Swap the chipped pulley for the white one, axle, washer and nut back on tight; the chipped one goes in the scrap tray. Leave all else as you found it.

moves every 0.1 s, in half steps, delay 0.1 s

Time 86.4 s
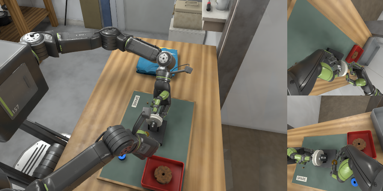C547 R503663354492563577578552466007t518531607i518562608m506544566r490542558l478541553e422637286 L513660375454506411468406510015t515467623i523438625m506438625r490457556l478458551e462634465

R506500502551530520500
R506500502547528517500
R504498502543526517500 Lt501484495m500509496
R504498502537522515500
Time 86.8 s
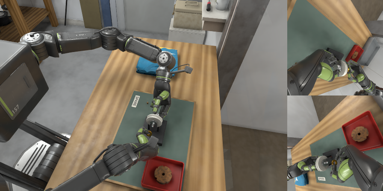C547 R506662355508524597559577476008t517530607i518561608m506544566r490542558l478541553e418646283 L513660375454506411468406510015t515467623i523438625m506438625r490457556l478458551e462634465

R503500508527516510500
R505502520518510507500
R502502522510506505500
R501500512
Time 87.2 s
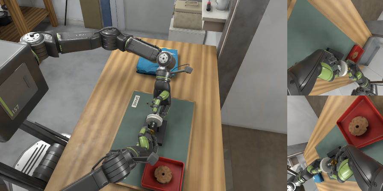C547 R508662357520504598549586487008t517530607i518561608m506544566r490542558l478541553e417652284 L513660375454506411468406510015t515468624i523438625m506438624r490457556l478458551e462634465

hold
hold
hold
R498498504
R499500508
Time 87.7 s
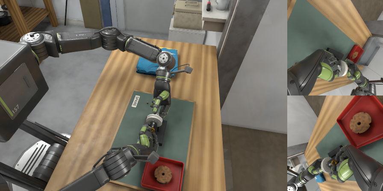C547 R509662359521503598548587487008t517530607i518561608m506544566r490542558l478541553e417652284 L513660375454506411468406510015t515468624i523438625m506438624r490457556l478458551e462634465

R499500510
R499498510
R499498510
R501498510
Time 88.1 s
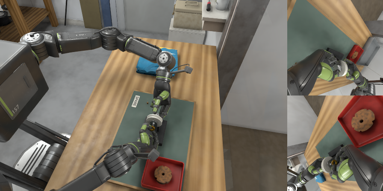C547 R509663361521503598548587488008t517530607i518561608m506544566r490542558l478541553e418652285 L513660375454506411468406510015t515468624i523438625m506438624r490457556l478458551e462634465

R501498510
R496498498
R497498492
hold
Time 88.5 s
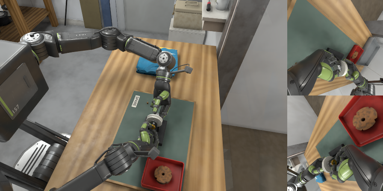C547 R509663362521503598548587487008t517530607i518561608m506544566r490542558l478541553e418652286 L513660375454506411468406510015t515468624i523438625m506438624r490457556l478458551e463634465

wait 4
R498496500500500498500
R498494500
R498494504
R499496508
